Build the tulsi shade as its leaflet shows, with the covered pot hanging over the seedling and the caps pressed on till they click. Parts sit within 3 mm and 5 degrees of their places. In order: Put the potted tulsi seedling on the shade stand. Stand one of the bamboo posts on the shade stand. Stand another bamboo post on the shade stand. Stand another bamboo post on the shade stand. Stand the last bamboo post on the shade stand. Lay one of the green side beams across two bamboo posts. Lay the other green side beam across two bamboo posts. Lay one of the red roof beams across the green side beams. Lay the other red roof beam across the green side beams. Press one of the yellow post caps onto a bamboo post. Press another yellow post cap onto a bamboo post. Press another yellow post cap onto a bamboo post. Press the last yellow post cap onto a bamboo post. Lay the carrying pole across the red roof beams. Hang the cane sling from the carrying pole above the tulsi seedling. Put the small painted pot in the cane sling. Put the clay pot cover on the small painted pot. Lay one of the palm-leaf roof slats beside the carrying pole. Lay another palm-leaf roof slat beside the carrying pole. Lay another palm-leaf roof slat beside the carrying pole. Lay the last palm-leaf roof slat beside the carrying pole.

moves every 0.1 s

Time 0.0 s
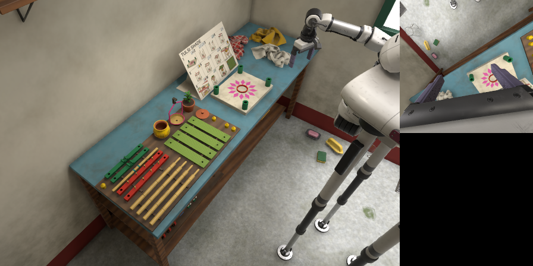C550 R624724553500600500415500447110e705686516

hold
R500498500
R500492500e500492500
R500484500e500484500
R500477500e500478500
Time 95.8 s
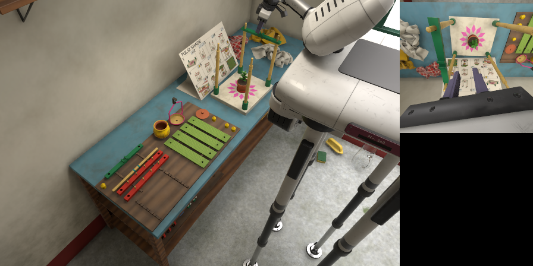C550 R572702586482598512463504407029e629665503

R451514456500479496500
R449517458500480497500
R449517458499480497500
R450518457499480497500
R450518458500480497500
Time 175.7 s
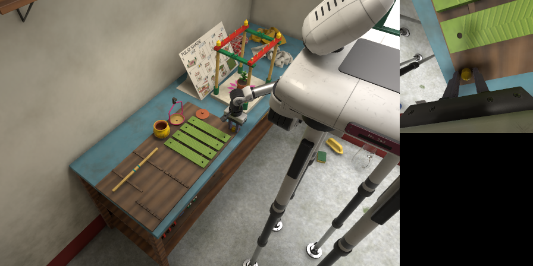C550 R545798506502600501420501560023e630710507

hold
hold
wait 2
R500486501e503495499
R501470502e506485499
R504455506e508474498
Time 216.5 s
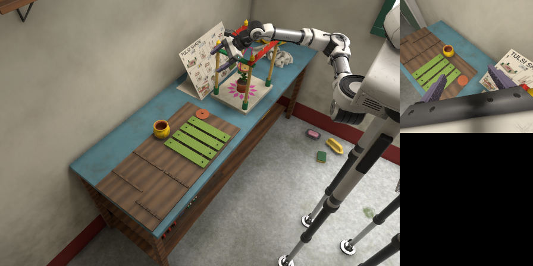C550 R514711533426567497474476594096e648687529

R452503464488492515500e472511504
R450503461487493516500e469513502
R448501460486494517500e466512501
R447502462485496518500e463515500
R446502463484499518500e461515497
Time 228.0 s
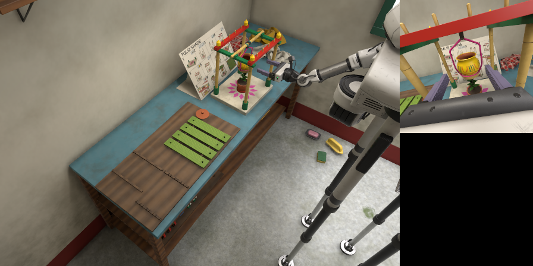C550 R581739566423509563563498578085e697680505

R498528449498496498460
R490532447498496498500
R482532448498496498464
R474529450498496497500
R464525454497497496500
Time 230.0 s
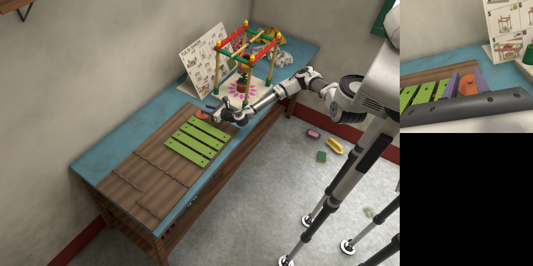C550 R504784532422526557559499581034e627727524

hold
hold
R500500501
hold
hold
hold
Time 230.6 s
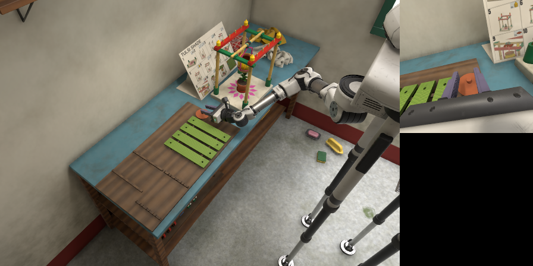C550 R504785532422526557559499581034e626728523

R498508502
R496516504501501500500
R495520504
R495517503500500500500
R498509502
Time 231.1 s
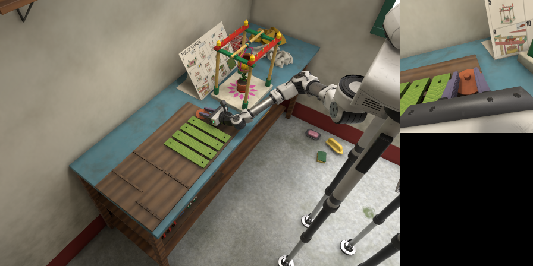C550 R502792534422525558559498580034e624732521

R499503501
hold
R500500500500500500466
hold
hold
hold
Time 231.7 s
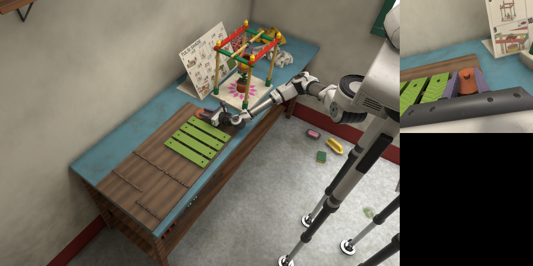C550 R502793534422526558559499581029e624732521

hold
hold
hold
hold
R500488500
R503477499
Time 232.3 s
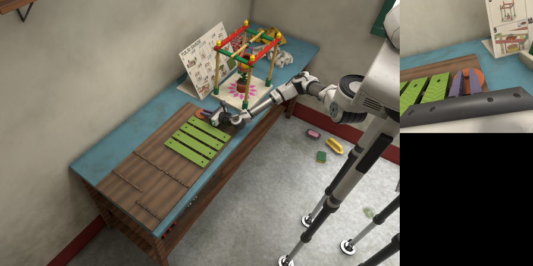C550 R502791534422526558559499581014e624731521

R513471498500498500500
R526473496500496500500
R542478493500494500500
R553483490500492500500
R559486489500491500500
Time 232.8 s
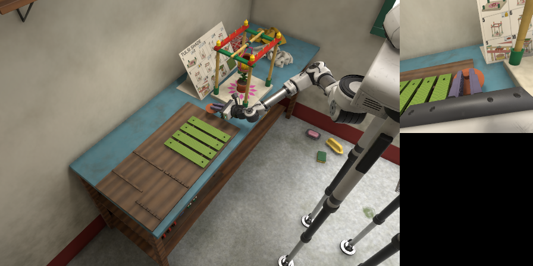C550 R518779531418526551553498585014e642720526

R561487489500490500500
R561487489500490500500e566472489
R560486489500491501500e566472483
R560486489500491501500e566475475
R560486490500491500500e570476466
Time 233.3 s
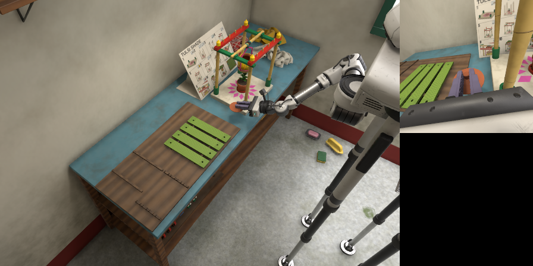C550 R550772526411526537538499592014e677706520

R559482496500492500500e569477457
R556476505500495501500e564480450
R546469519501500502500e551483453
R535463533502505503500e535483463
R522460544502509504500e516477482
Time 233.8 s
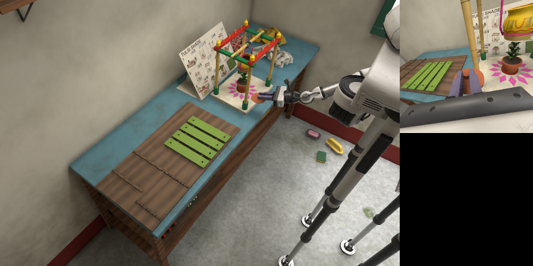C550 R576758532409524534535499594014e705695498

R513460550502512504500
R506460552502514504500
R504460552502515504500
R502463550502514503500
R499468546502512503500
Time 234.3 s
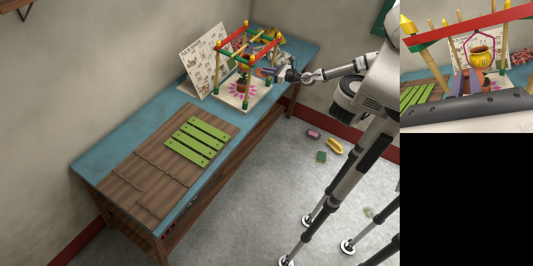C550 R580737559418517555556499583014e701680501

R493477538502509502500
R488486530501506501500
R485493521
R487498515500501501500
R492500508
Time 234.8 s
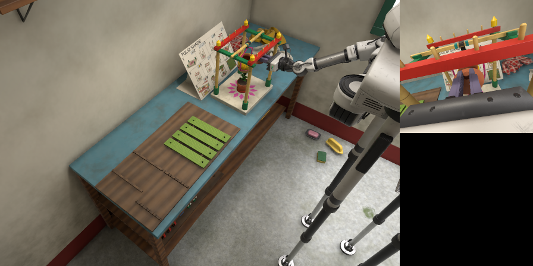C550 R575729573423514562563499578014e692675508

R496500503
hold
R500500500
R500500500
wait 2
R493500505
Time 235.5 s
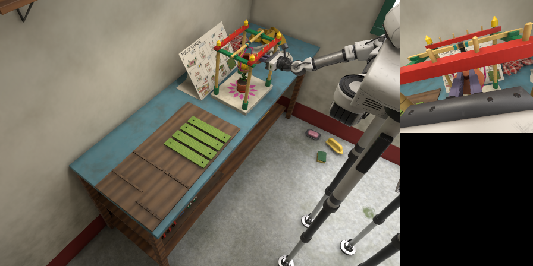C550 R573729574423514562563499578014e691675509

R487500511
R483500514
R483500515
R483500514501501499500
R485500513e481496511
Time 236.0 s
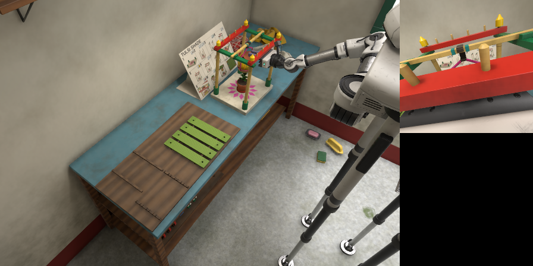C550 R565729581423514563563499578014e683677515

R490501509499500498500
R496503504497500497500
R499503501497500497500
R499503500498500497500
hold
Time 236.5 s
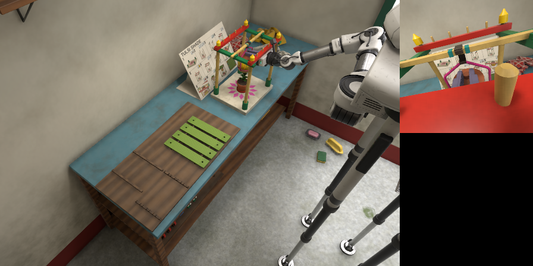C550 R562731583424519562563498578014e678672517

R500502500499500498500
R501502500
R500502501499500499500
R500502501498500499500
R500502500498500498500
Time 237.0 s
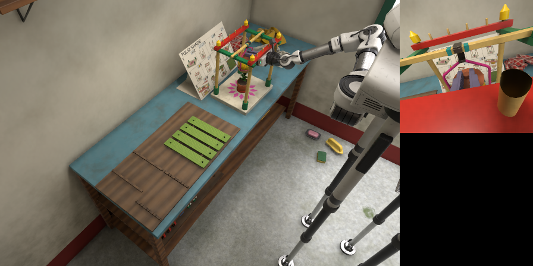C550 R562732584425522562563499578014e677670517

hold
hold
hold
R499500500500500500514
hold
R500500500
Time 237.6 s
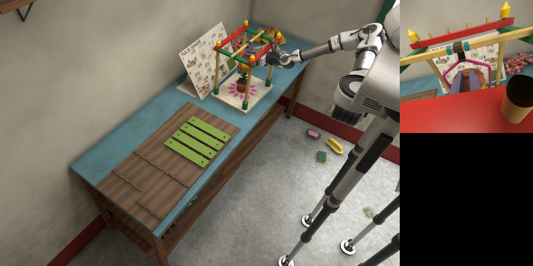C550 R561732583425524562563498578014e676669517

hold
hold
hold
R506499495
R516498487
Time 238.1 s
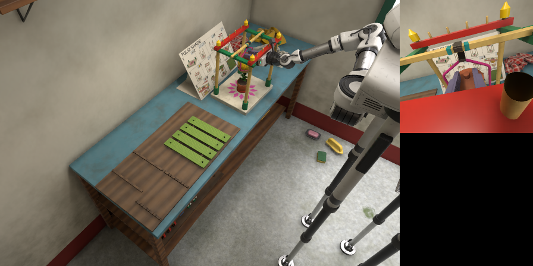C550 R562732583425524562563498578028e677669516

R526497479e527498483
R531498474e535504478
R533499472e537504474
R533501471500500499500e534501472
R526501477e529507476
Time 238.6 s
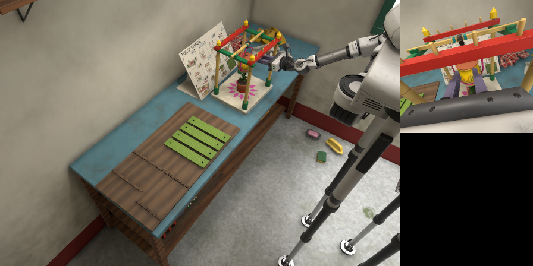C550 R578731570425525562563498577028e694668505

R512501488e526523484
Re520535491
R499500501e518537492
Re515534492
Re512535492
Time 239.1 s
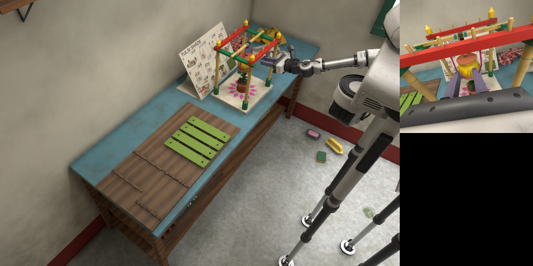C550 R582732567425525562563498577028e704683499

Re510534493
R500500500e509531492
Re507530492
Re505532492
Re503532492
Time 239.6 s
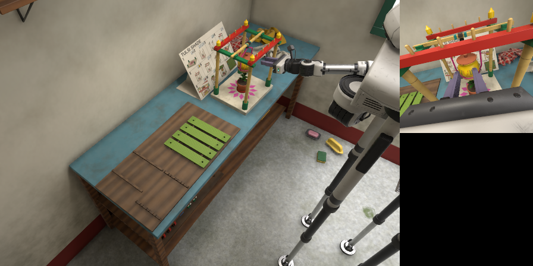C550 R582732567425525562563498577028e708700495

R500502498500499499526e502530492
R496513481496497493500e501500499
R492527461490495485500e496464510
R488536449486494480500e487441521
R485540447485494478500e474438530
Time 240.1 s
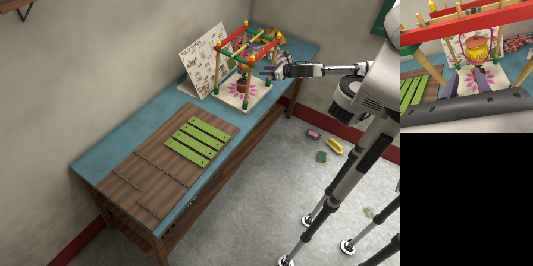C550 R579741553428544553558497581043e706694497

R481541447484494478500e460443537
R478538448484495479500e448454540
R470530454487498482500e438474543
R461521460490502486500e433493543
R458513470493505491500
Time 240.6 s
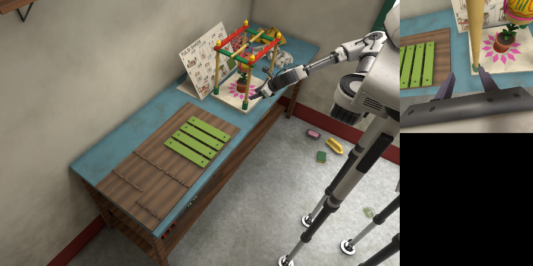C550 R564758528446576536553499584054e679677518

R461507479496507494500
R469503486498506497500
R477501490499504498500
R488501495
hold
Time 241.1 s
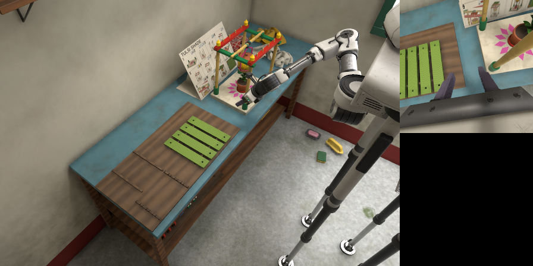C550 R549760521454581536560499580054e657681527

R500500500
hold
hold
R498499501500500501500
R493497501499501503500
R486495501499501507500e497501501
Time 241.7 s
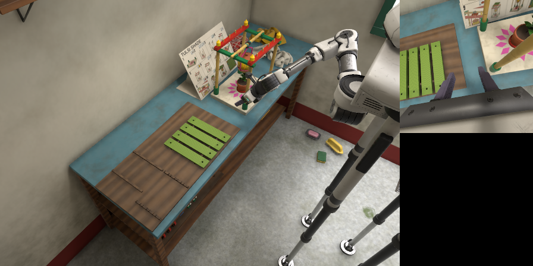C550 R548760521453580536561500579054e657682527

R478492500499500510500e493499501
R470488499499499514500e492500502
R463484497497499517500e491502503
R459481494495498520500e489503503
R455478490494496521500e486504503
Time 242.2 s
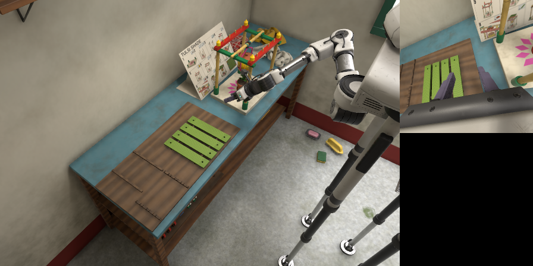C550 R532753520433567532557519580054e652682528

R452475484492493522500e484504503
R452474477490490522500e483504503
R455474469488487521500e483505503
R459476461487484519500e481506503
R465481455486481515500e478506502
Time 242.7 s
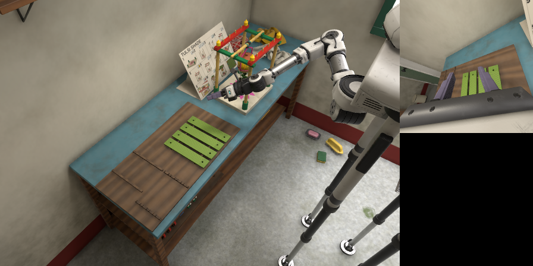C550 R508740506409541506529551581054e642683529

R472488450485478509500e478506502
R481497447486476503500e476507501
R490507447488476497500e475507500
R498518450490476490500e476506500
R505528458493478484500e475506499
